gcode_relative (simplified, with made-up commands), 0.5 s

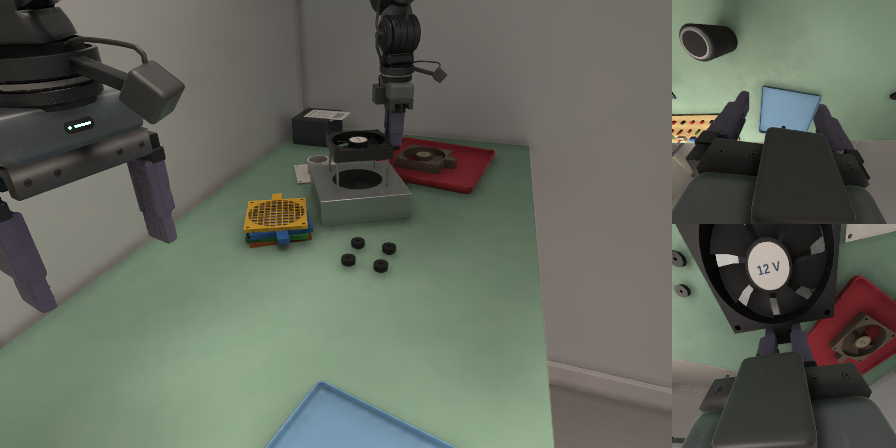R 326 -297 151, 0 0 -100, 67 -75 0, 22. L 251 390 269, 0 0 -100, 0 -100 0, 94. Base. Camera -56 527 453, 47 -73 -50, -84 -54 -2

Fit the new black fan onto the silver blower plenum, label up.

T1 G91 G1 X0.1 Y0.0 Z-21.5 A0.0 B0.0 C0.0 S0.0
